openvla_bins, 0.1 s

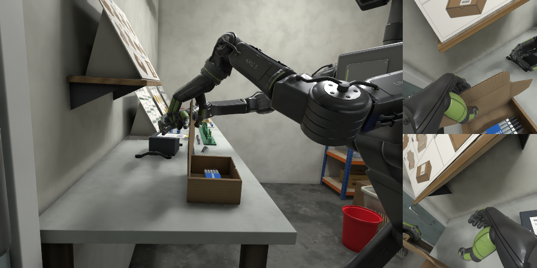R -97 -30 905, 0 49 -87, -100 -5 -2, 63, tips 15 8 124, 21 86 125, 4 85 125, -12 86 122, -27 88 109. L -36 -31 696, -2 92 39, 100 1 2, 32, tips 15 -24 124, 21 -70 125, 4 -70 125, -12 -70 121, -27 -73 109. Base. Camera 1144, 5 -98 -19

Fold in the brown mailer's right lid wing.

128 129 125 128 128 128 166 128 128 128 128 128 128 128 128 128 128 128 128 128 128 128 128 128 128 128 128 128 65 128 127 128 128 129 128 128 130 128 128 129 128 128 129 128 128 128 128
